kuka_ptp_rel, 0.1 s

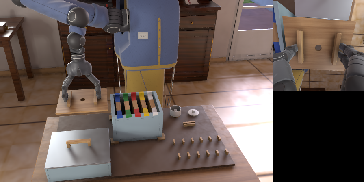R joints 137 56 -128 114 -79 17 -128, 695 -416 197, 11 -1 -99, 0 -100 1, 128, tips 0 -76 178, 15 74 179, -15 74 178. Torso joints 508. Base. Camera 1802 -282 893, -84 9 -53, 11 99 -1

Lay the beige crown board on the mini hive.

PTP_REL {A1 1.38, A2 -2.09, A3 -0.66, A4 0.24, A5 1.06, A6 1.66, A7 1.85}
GRIP(113.2)
SET_torso({t1 -1.3})
